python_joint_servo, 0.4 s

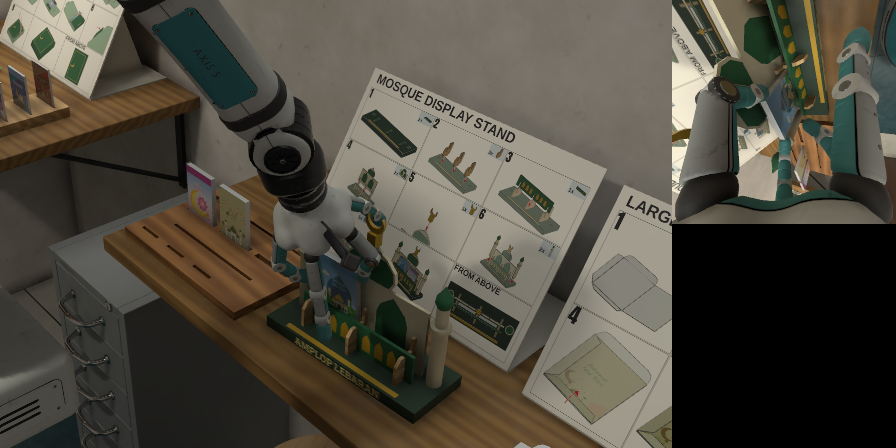R joints 11 16 129 30 13 -149, 552 -61 138, 40 4 -91, -33 94 -10, 64, tips 0 -41 146, 95 -31 143, 20 27 145, -26 38 147, -89 -29 145. Torso joints 702. Base. Camera -108 -725 811, 59 59 -54, 73 -69 4
arm.servo_j([0.184, 0.275, 2.260, 0.526, 0.234, -2.609])
arm.gripper.move(0.064)
arm.move_thumb(0.000, -0.041, 0.146)
arm.move_index(0.095, -0.031, 0.143)
arm.move_middle(0.020, 0.027, 0.145)
arm.move_ring(-0.026, 0.038, 0.147)
arm.move_little(-0.089, -0.029, 0.145)
torso.move(0.702)
base.move(0.000, 0.000, 0.000)

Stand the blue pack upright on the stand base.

arm.servo_j([0.174, 0.344, 2.217, 0.424, 0.247, -2.505])
arm.gripper.move(0.049)
arm.move_thumb(0.000, -0.033, 0.144)
arm.move_index(0.100, -0.033, 0.139)
arm.move_ring(-0.021, 0.025, 0.144)
